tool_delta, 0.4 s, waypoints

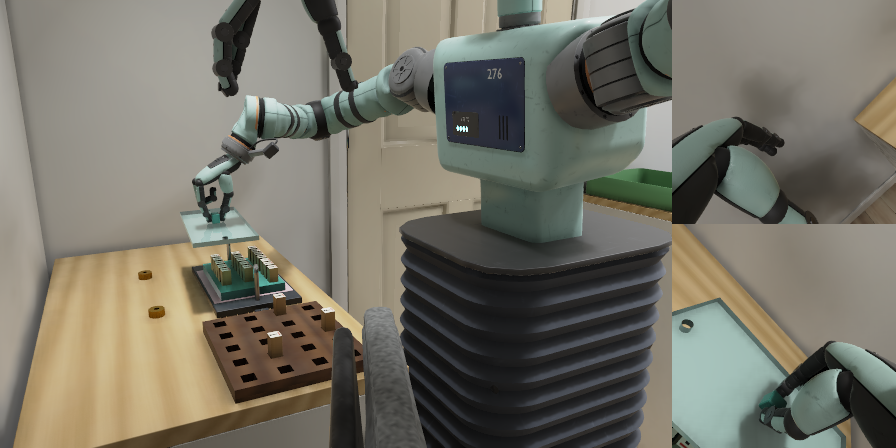R -229 231 949, -1 100 0, -92 -1 -39, 4, tips 14 26 104, 13 48 105, 5 38 53. L -36 -5 427, 0 100 0, 92 0 40, 81, tips 13 10 103, 18 -89 104, 3 -90 105. Base. Camera 350, 0 25 97, 100 1 0

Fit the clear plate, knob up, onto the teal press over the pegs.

R527461523501499499496t500511496i502489496m500500500 L500500500 B500500500
